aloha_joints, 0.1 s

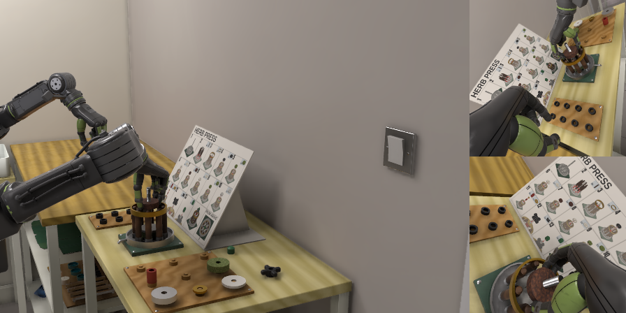R joints 120 31 -106 106 -94 60 -126, 489 -42 114, -1 -2 -100, 91 42 -2, 48, tips 15 12 124, 24 77 125, 6 74 125, -10 42 56, -22 42 51. L joints 114 66 -79 104 113 -82 -5, 425 246 214, 0 0 -100, -64 77 0, 12, tips 15 -28 124, 15 -66 126, 7 -43 74, -10 -40 66, -21 -39 60. Torso joints 290. Base. Camera -75 -1425 614, 50 83 -24, 86 -52 0
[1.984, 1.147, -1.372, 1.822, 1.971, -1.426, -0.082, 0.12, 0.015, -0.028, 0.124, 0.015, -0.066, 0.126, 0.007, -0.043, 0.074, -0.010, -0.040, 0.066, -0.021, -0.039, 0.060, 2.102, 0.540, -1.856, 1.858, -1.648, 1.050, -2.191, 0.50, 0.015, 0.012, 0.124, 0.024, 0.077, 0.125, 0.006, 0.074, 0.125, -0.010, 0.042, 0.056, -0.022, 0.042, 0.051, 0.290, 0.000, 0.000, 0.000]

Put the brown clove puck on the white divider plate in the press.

[1.984, 1.147, -1.372, 1.822, 1.971, -1.426, -0.082, 0.12, 0.015, -0.028, 0.124, 0.015, -0.065, 0.126, 0.006, -0.043, 0.073, -0.010, -0.040, 0.066, -0.021, -0.039, 0.060, 2.103, 0.541, -1.856, 1.859, -1.649, 1.050, -2.192, 0.55, 0.015, 0.009, 0.124, 0.024, 0.080, 0.125, 0.006, 0.077, 0.125, -0.010, 0.042, 0.056, -0.021, 0.042, 0.051, 0.290, 0.000, 0.000, 0.000]
